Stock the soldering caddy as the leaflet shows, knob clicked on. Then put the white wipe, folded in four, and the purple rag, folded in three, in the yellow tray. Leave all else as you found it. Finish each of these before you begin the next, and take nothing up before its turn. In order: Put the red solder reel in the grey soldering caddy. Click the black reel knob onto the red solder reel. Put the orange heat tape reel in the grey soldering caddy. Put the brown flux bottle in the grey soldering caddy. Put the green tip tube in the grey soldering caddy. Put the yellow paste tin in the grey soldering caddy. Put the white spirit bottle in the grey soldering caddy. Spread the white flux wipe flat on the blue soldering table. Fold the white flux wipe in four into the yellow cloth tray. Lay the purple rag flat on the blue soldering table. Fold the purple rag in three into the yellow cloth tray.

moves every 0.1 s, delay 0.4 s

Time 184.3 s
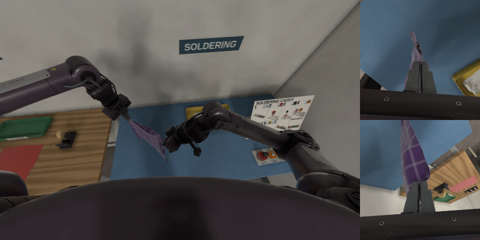C557 R479628304440579513453478415002e591591284 L432627336509599508555489583002e378545277 E500557

hold
B502496501
B505487504
B510476507
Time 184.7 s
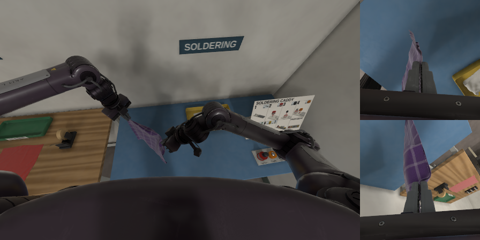C557 R479627303440579513453478415002e592591284 L432627336509599508555489583002e378545277 E500557

B514465509
B518455512
B522448514
B524444515
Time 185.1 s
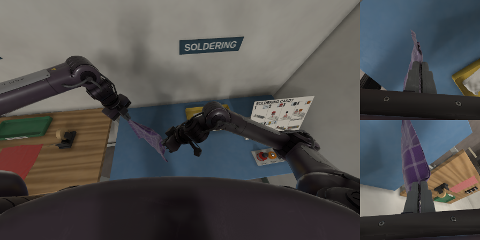C557 R479627304441579513452478415002e593591285 L433627337509599508555489583002e380545278 E500557

B524442516
B524443516
B523445515
B521450514
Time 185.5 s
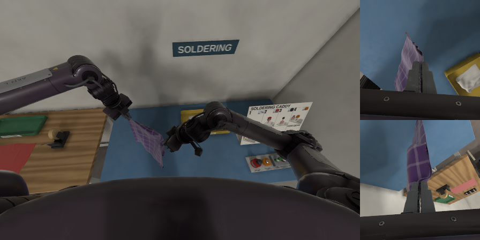C557 R480627304440579513452478415002e593591284 L433627337508599508555489583002e379545279 E500557

B518457512
B514467509
B509477506
B505488503
